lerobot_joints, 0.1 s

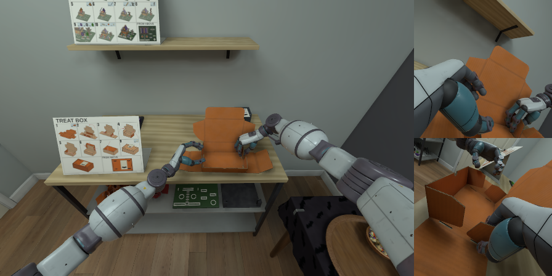R joints 68 34 -65 53 111 -67 -86, 793 -218 23, 4 14 -99, 5 99 14, 0, tips 22 51 151, 30 67 155, 5 68 154. L joints 29 34 -42 96 -73 0 172, 707 23 111, 31 -90 -31, -91 -18 -38, 50, tips 21 -23 153, 30 -93 155, 6 -93 154. Torso joints 557. Base. Camera 126 0 707, 76 -1 -65, -1 -100 0
{"right_j1.pos": 67.9, "right_j2.pos": 33.6, "right_j3.pos": -65.2, "right_j4.pos": 52.7, "right_j5.pos": 111.3, "right_j6.pos": -67.4, "right_j7.pos": -85.6, "right_grip.pos": 0, "right_thumb_x.pos": 22.5, "right_thumb_y.pos": 50.7, "right_thumb_z.pos": 151.4, "right_index_x.pos": 30.1, "right_index_y.pos": 67.4, "right_index_z.pos": 154.6, "right_middle_x.pos": 5.3, "right_middle_y.pos": 67.9, "right_middle_z.pos": 154.2, "left_j1.pos": 29.2, "left_j2.pos": 33.9, "left_j3.pos": -41.7, "left_j4.pos": 95.8, "left_j5.pos": -73.5, "left_j6.pos": 0.3, "left_j7.pos": 172.4, "left_grip.pos": 42, "left_thumb_x.pos": 21.2, "left_thumb_y.pos": -23.1, "left_thumb_z.pos": 152.8, "left_index_x.pos": 30.0, "left_index_y.pos": -93.1, "left_index_z.pos": 154.6, "left_middle_x.pos": 5.7, "left_middle_y.pos": -93.5, "left_middle_z.pos": 154.4, "t1.pos": 557.3, "forward.pos": 0.0, "left.pos": 0.0, "turn_left.pos": 0.0}

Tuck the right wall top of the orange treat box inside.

{"right_j1.pos": 67.7, "right_j2.pos": 33.0, "right_j3.pos": -65.2, "right_j4.pos": 51.5, "right_j5.pos": 111.3, "right_j6.pos": -67.5, "right_j7.pos": -86.4, "right_grip.pos": 0, "right_thumb_x.pos": 24.9, "right_thumb_y.pos": 72.8, "right_thumb_z.pos": 142.4, "right_index_x.pos": 29.4, "right_index_y.pos": 49.2, "right_index_z.pos": 146.6, "right_middle_x.pos": 6.1, "right_middle_y.pos": 58.9, "right_middle_z.pos": 149.9, "left_j1.pos": 27.2, "left_j2.pos": 30.5, "left_j3.pos": -36.9, "left_j4.pos": 93.7, "left_j5.pos": -72.2, "left_j6.pos": 4.4, "left_j7.pos": 167.7, "left_grip.pos": 42, "left_thumb_x.pos": 21.1, "left_thumb_y.pos": -22.9, "left_thumb_z.pos": 152.8, "left_index_x.pos": 30.0, "left_index_y.pos": -92.6, "left_index_z.pos": 154.5, "left_middle_x.pos": 5.7, "left_middle_y.pos": -93.6, "left_middle_z.pos": 154.5, "t1.pos": 556.4, "forward.pos": 0.0, "left.pos": 0.0, "turn_left.pos": 0.0}
